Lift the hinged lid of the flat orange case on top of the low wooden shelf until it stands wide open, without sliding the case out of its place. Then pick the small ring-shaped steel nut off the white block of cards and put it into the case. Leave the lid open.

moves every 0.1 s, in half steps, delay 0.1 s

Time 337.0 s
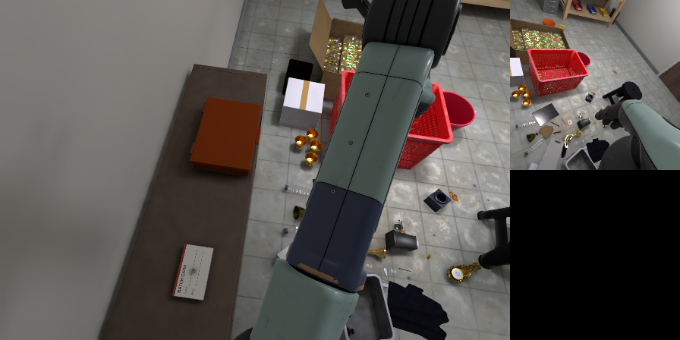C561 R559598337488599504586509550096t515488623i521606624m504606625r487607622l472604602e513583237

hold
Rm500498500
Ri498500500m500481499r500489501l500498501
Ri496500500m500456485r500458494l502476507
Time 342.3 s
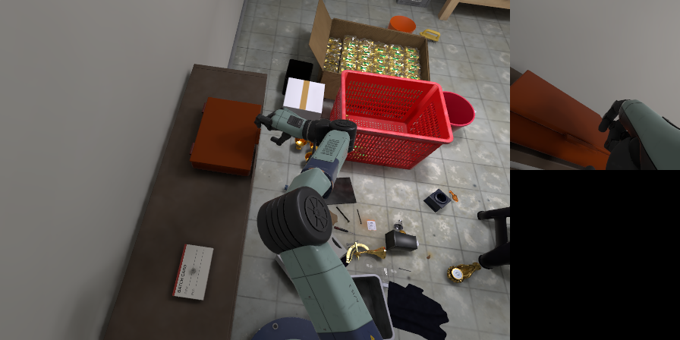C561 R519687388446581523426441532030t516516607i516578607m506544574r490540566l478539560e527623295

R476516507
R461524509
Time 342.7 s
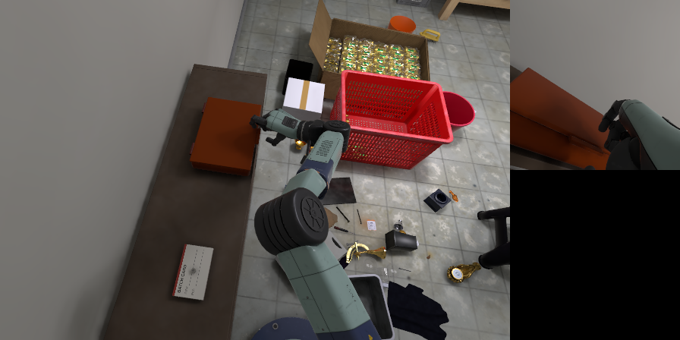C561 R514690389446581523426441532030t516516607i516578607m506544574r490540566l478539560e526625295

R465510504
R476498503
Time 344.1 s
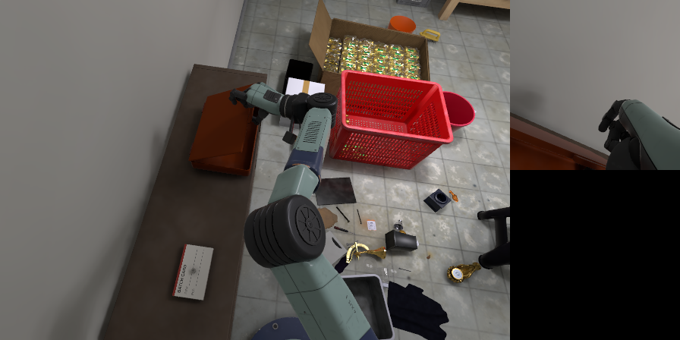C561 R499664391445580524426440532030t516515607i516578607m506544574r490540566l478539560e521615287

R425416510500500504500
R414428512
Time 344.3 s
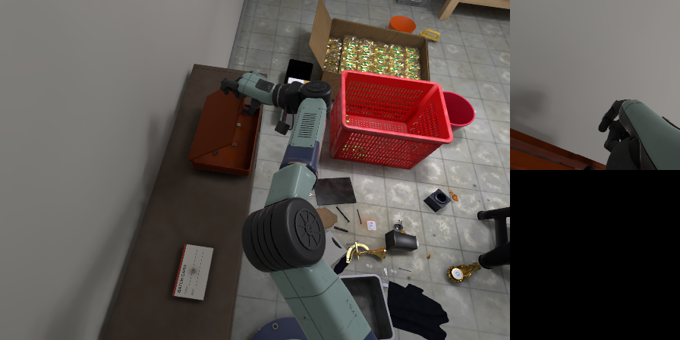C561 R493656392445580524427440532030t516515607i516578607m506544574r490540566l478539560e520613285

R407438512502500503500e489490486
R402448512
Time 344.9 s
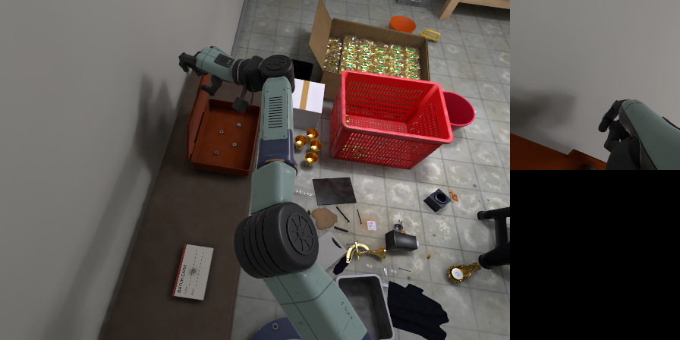C561 R467643395443579524428438531030t516515607i516578607m506544574r490540566l478539560e517613282

R450498507
R465500504
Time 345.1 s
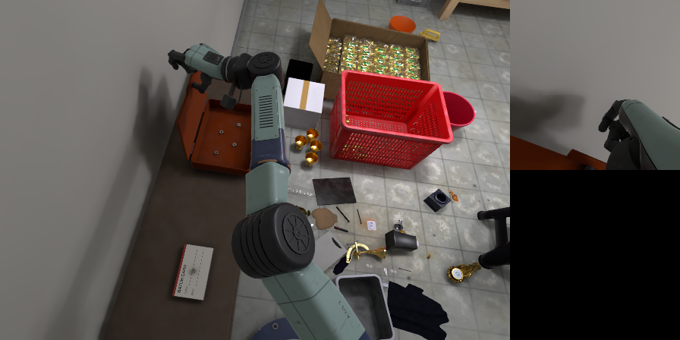C561 R462642396443578524428438531030t516515607i516578607m506544574r490540566l478539560e516615283

R473502505
R480502502501500502500
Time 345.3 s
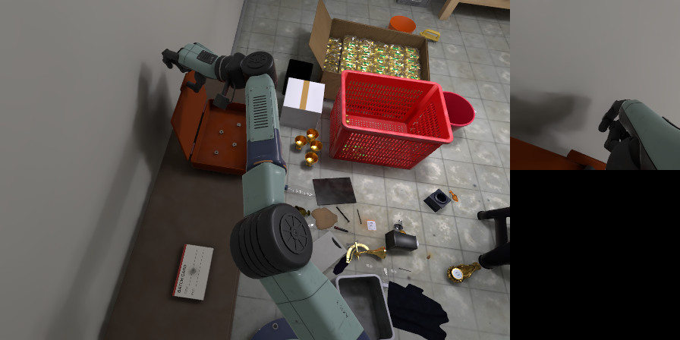C561 R459642396443578524428438531030t516515607i516578607m506544574r490540566l478539560e516616283

R489500502
hold
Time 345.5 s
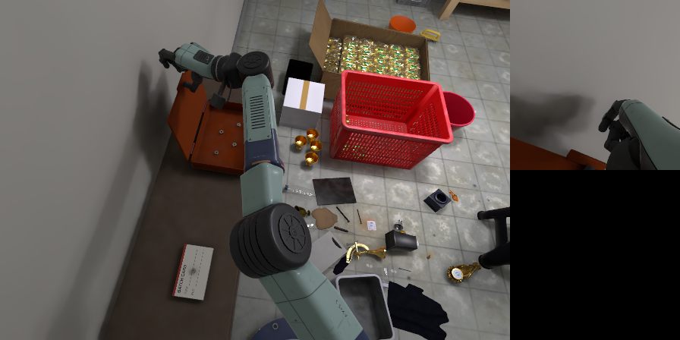C561 R457642396442578525429437531030t516515607i516578607m506544574r490540566l478539560e515617284

hold
R503500498
R515498491500502500500
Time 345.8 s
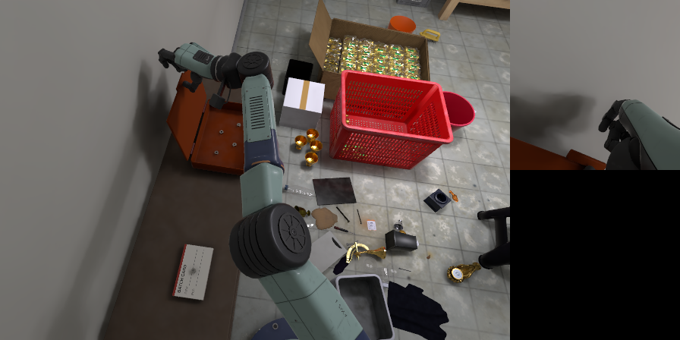C561 R457642396442578525429437531030t516515607i516578607m506544574r490540566l478539560e515617284

R527496479497504499500
R533494450491512501500
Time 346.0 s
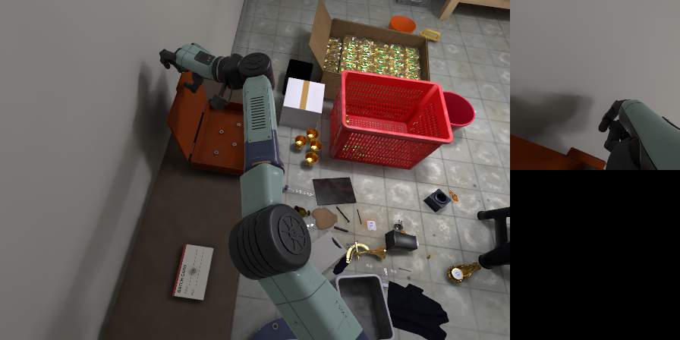C561 R458642395442578525429437531030t516515607i516578607m506544574r490540566l478539560e515616283

R531498420483518503500t501504499i501494500
R530500391477524504500t501512499i501488500
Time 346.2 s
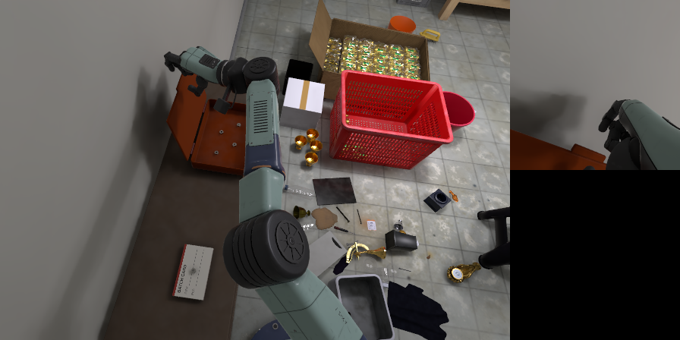C561 R461642391443578525431438536030t516515607i516578607m506544574r490540566l478539560e513612279

R531510381474528504500t501512499i501488500
R530520375473528502500t500504500i500499500l501500500e482416369
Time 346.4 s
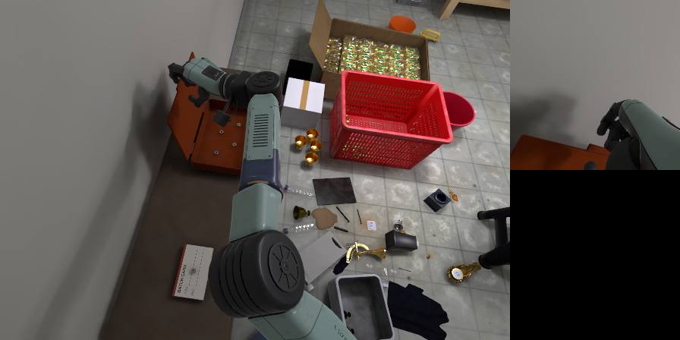C561 R464642381443579524435439545019t517523606i517569607m506544574r490540566l478539560e509605269

R528532376473528502500t500505498i501495497m500500498r500500498l501500498
R529540378473528502500t500502500i500497500m499500500r500500499l501500500
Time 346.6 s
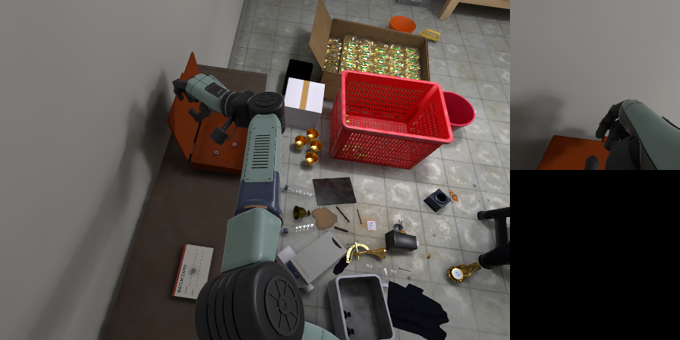C561 R467644370444580523440442556015t517526606i517568607m506544574r490540566l479539560e507597257

R526546380473528502500t500500499i501493499m500500499l500500499
R527548381473530502500t501507497i502488496m500500497r500501498l500500498e517446389
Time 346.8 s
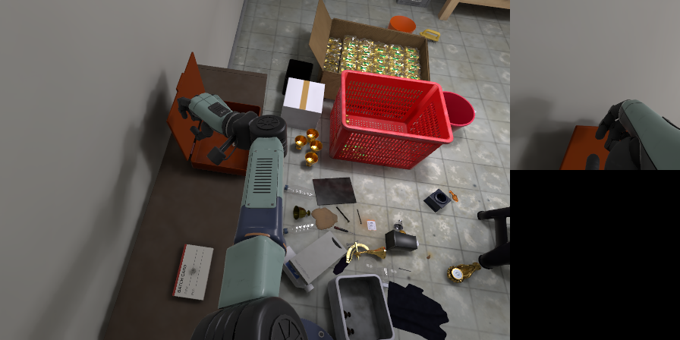C561 R470647359445581521446446565010t517529606i518564607m506543574r490540565l479539559e507591246

R525548382473530502500t501500500i500499500m500500501r500500501l500500501
R527548381473528502500t501507499i500497500m500500499r500500499l500500499
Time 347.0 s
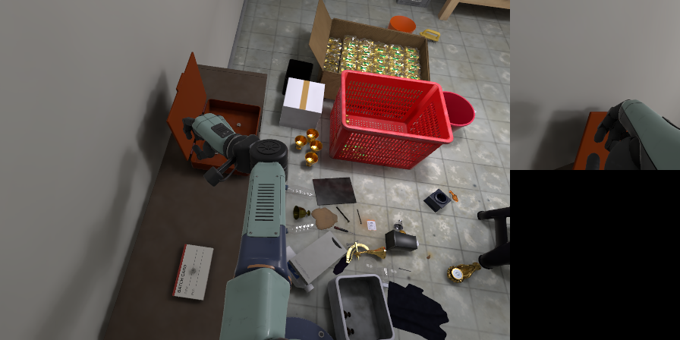C561 R472651349446582520453451574004t517531604i519557604m506543572r490541564l479539558e508587236

R525548382473528502500t500498502i499507503m500500502r500500502l500500502
R525548382473528502500i499505502r500500501e550458405
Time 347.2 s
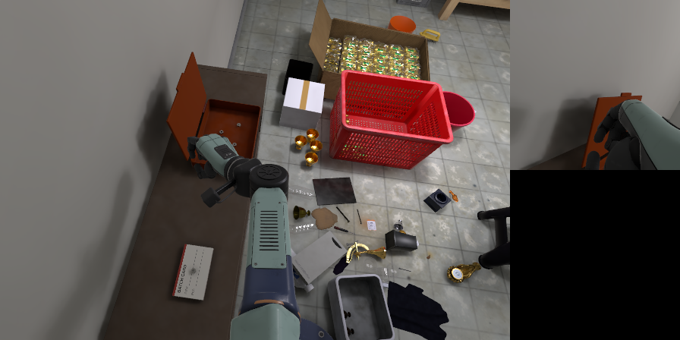C561 R475656338447583518461457581003t518533605i518559606m506543572r490540565l479539558e511582226

R525548382475528501500m500500502e558460409
R527548381475528501500e562464414
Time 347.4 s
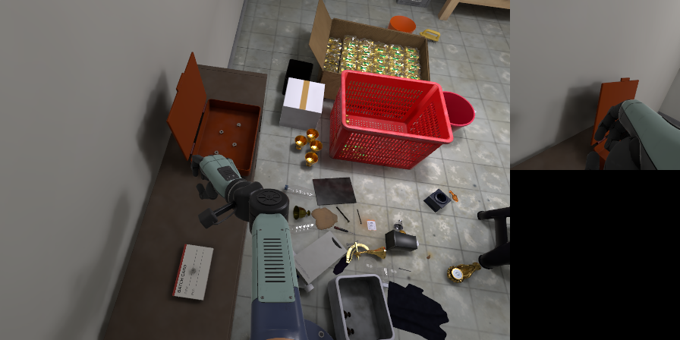C561 R477660327448584516469464588008t517531606i518564608m506543574r490540566l479539560e515579218

R527548381474528504500e561470415
R525548382474530504500t500499500e563476418
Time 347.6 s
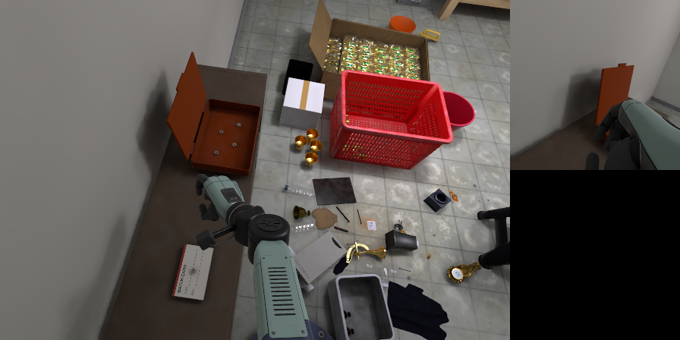C561 R480664317448584514477470593009t517530606i518564608m506543574r490540566l479539560e520576210

R525548382474530504500
R522550384473530502500
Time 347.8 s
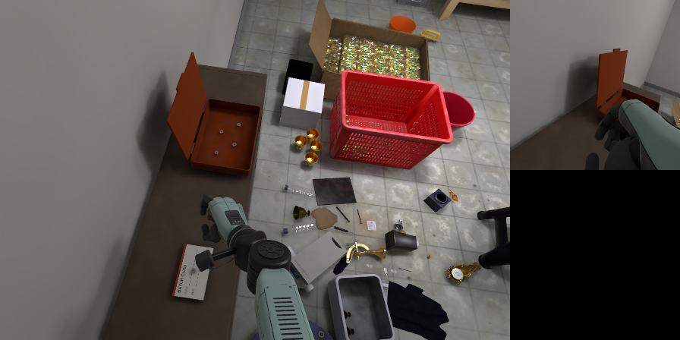C561 R482669306448585512486477596009t517530606i518564608m506543574r490540566l479539560e525573202

R517554389473530502500
R504562414473528502500e505514443
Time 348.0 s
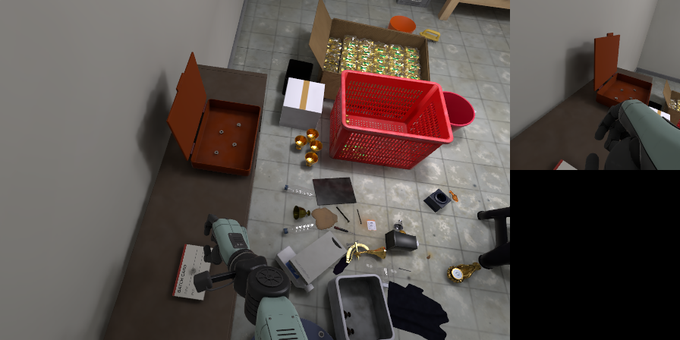C561 R484673296448585510496485599009t517529606i518564608m506543574r490540566l479539560e530573195

R490566441478526502500
R481556472483518503500
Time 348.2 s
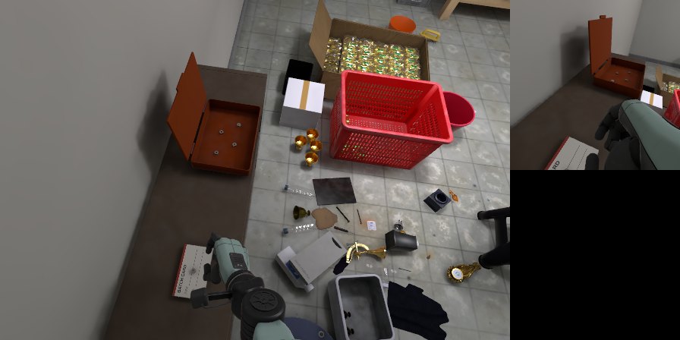C561 R485679288448585508504493600009t517529606i518564608m506543574r490540566l479539560e532574189

R481540488489512502500
R487522498
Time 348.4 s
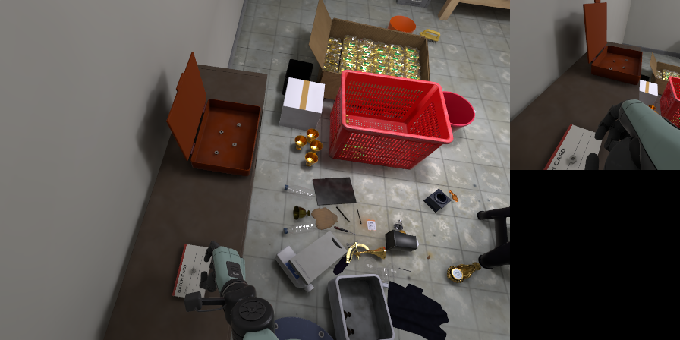C561 R483684285448585507510498599009t517529606i518564608m506543574r490540566l479539560e528577186

R495510499497502499500
hold
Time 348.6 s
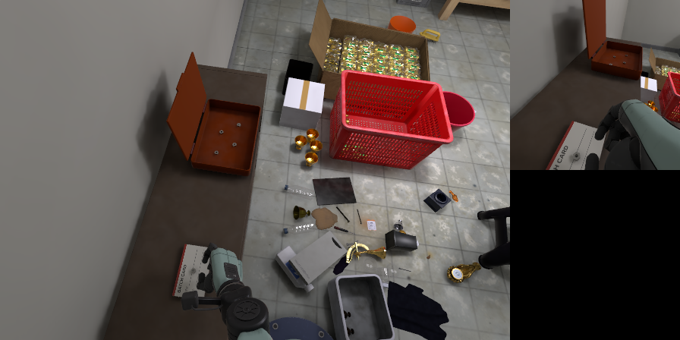C561 R482686285448585507512500599009t517529606i518564608m506543574r490540566l479539560e526578187

hold
hold
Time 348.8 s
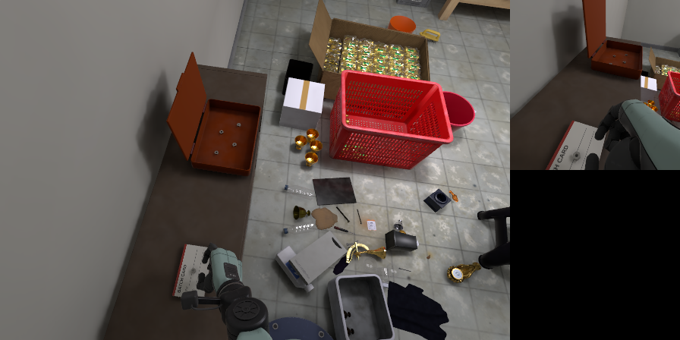C561 R482686285448585506512500599009t517529606i518564608m506543574r490540566l479539560e525577187

R490514503
R481530504
R473546505e425558484
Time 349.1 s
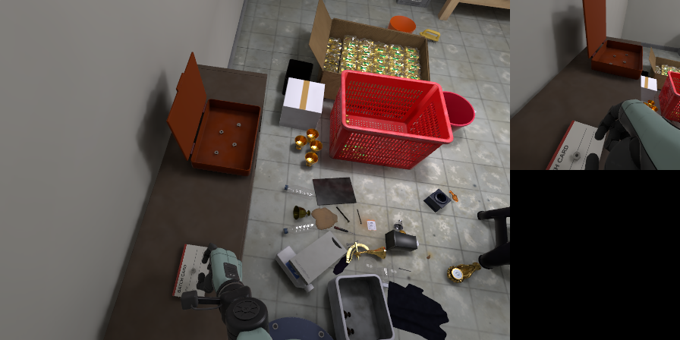C561 R482686285448585506512500599009t517529606i518564608m506543574r490540566l479539560e525578187

R473550505500498500500e420568480
R474546504e431564483
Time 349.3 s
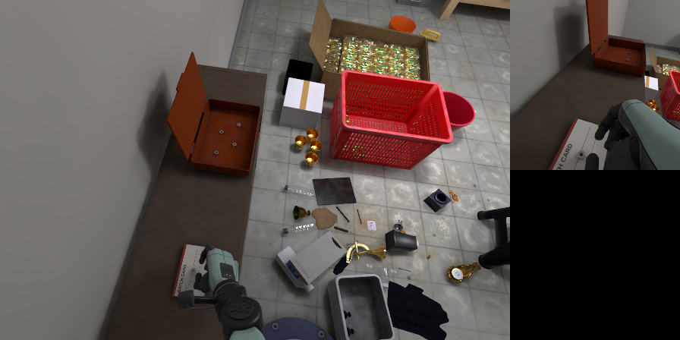C561 R479690286448585506512500599009t517529606i518564608m506543574r490540566l479539560e519582186

R479538503e450550490
R487528501e466536495
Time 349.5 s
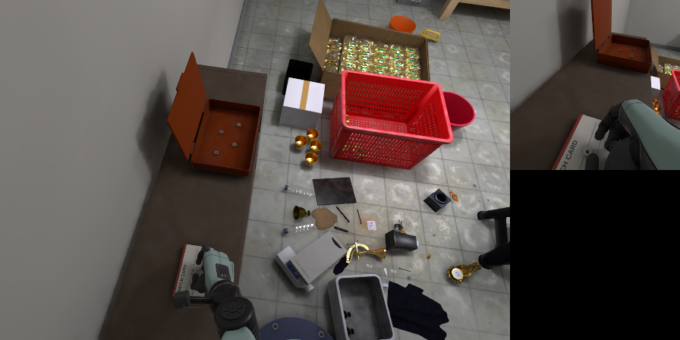C561 R477695286448585506511500599009t517529606i518564608m506543574r490540566l479539560e512589185

R494522501e476526496
Re486514497
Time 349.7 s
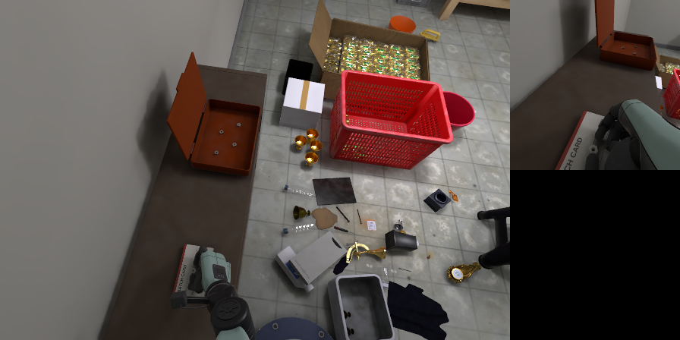C561 R475697286448585506511500599009t517529606i518564608m506543574r490540566l479539560e508592184

hold
hold
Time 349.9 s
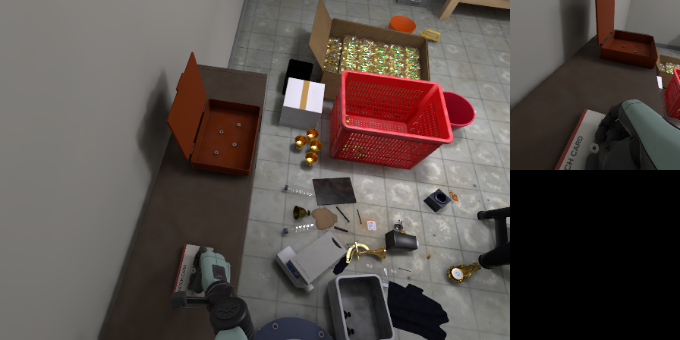C561 R475699286448585506511500599009t518529606i518564607m506543574r490540566l479539560e507594184

Rt500505501i501496501
hold
Ri500495500
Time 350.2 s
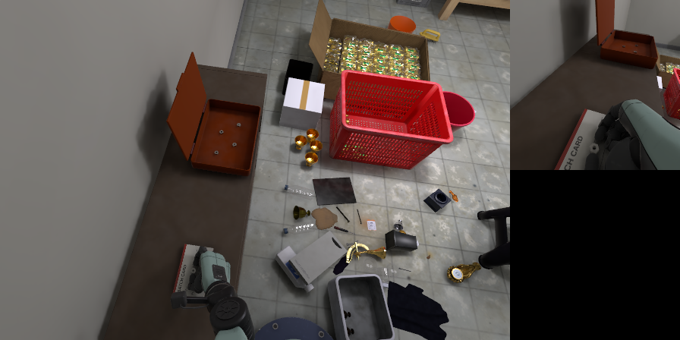C561 R475699286448585506511500599008t518530606i518563608m506543574r490540566l479539560e507594184

Ri500495500
Rt499502500i500495500
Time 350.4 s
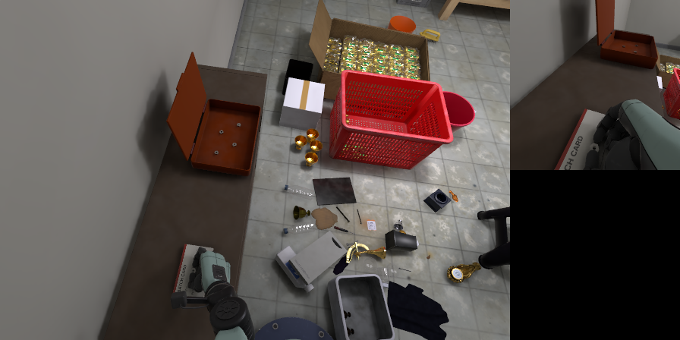C561 R475699286448585506511500599003t518533607i518560608m506543574r490540566l479539560e507594184

Rt499502500i500495500
Rt499499500i500499500
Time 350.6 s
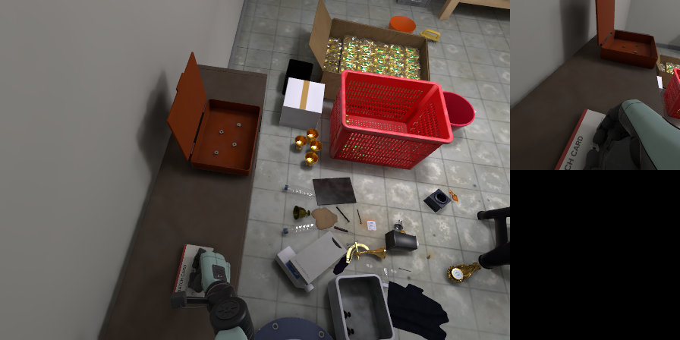C561 R475699286448585506511500599001t518534607i518557608m506543574r490540566l479539560e507594184

Rt500501498i501498498m500500499r500500499l500500499
Rt500503498i501497498m500500497r500500497l501500497
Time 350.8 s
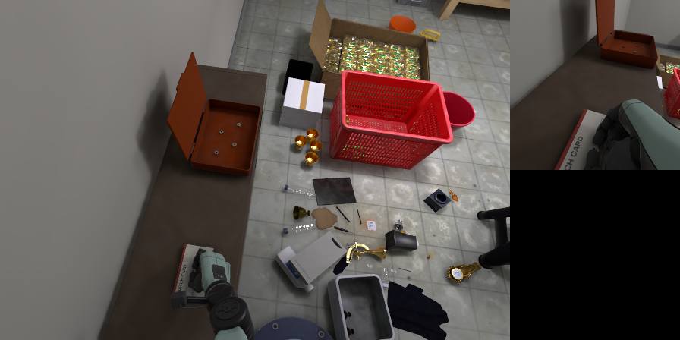C561 R475698286448585506511500599001t518534607i518557608m506543574r490540566l479539560e507594184

R500498500t500502498
R500490500t499504499i500496499m500500497r500500497l501500497
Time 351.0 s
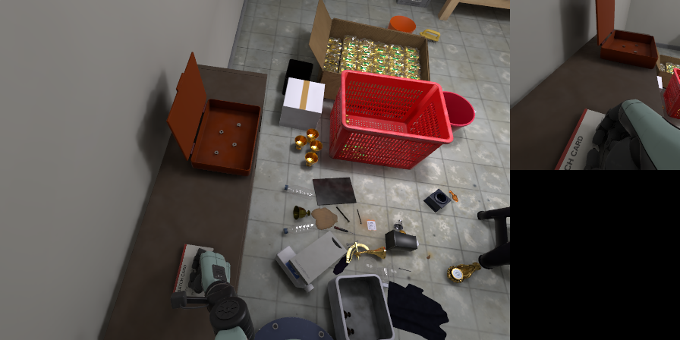C561 R475699286448585506511500599001t518534606i519557607m506543573r490540565l479539559e507594184

R500482500t500504498i501495498m500500497r500500497
R500476500t500502499i500497498m500500497r500500497l500500498
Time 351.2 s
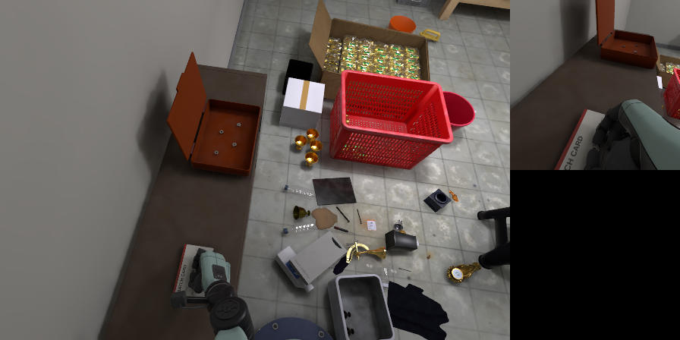C561 R475698286448585506511500599001t518534606i519557608m506543571r490540563l479539557e507593184

R500466500i500497498m500500497r500501498l500501498
R500458500t500502499
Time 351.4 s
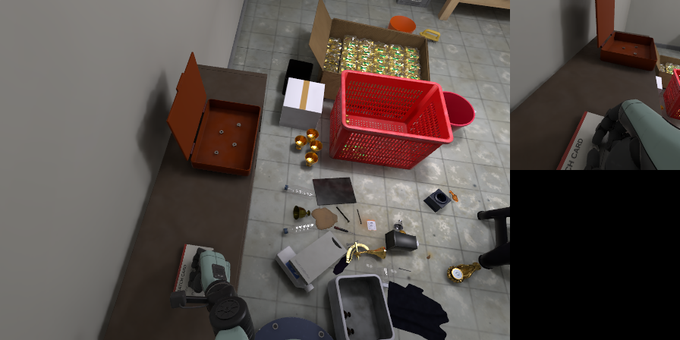C561 R475696286448585506511500599001t518534606i519556608m506544569r490540561l479539555e509591184

R500454500
R500460500
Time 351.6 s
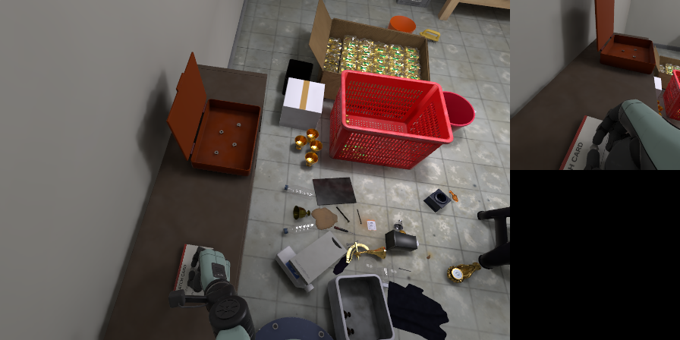C561 R475693286448585506511500599001t518534606i518557608m506544567r490541560l479540554e513587185

R500472500
hold
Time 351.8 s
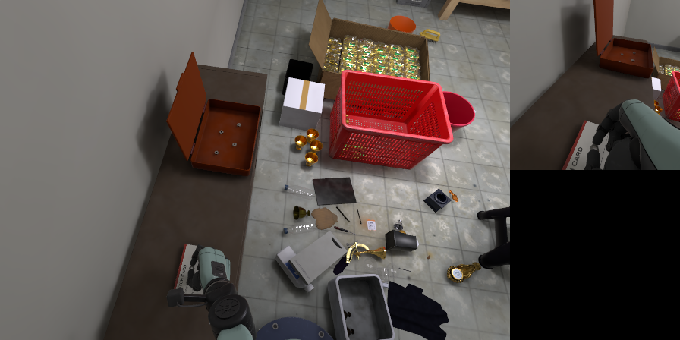C561 R475689286448585506511500599001t518534606i518557608m506543567r490541560l479540554e518582187

hold
hold
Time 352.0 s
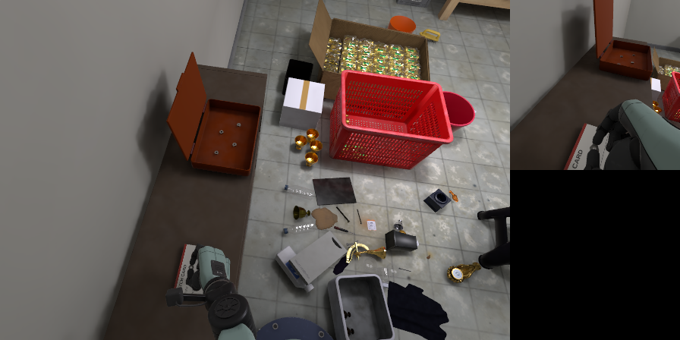C561 R475687286448585506511500599001t518534606i518557608m506543567r490541560l479540554e521580188

R500500516
R501498537
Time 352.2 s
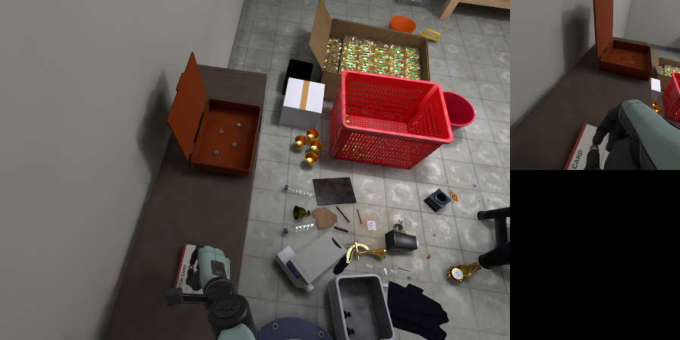C561 R475687286448585506511500599001t518534606i518557608m506543567r490541560l479540554e521580188

R502494569
R505492590499500503500e479492585
